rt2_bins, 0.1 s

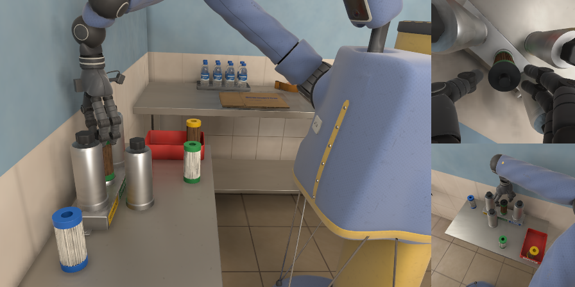R 780 -39 186, -1 0 -100, -58 81 0, 68, tips 0 -46 177, 15 45 178, -15 44 178. Base. Camera 583 807 511, -13 -91 -39, -99 12 5

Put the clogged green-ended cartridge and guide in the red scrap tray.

0 128 128 126 128 128 128 159 128 133 128 128 123 128 128 123 128 128 128 128
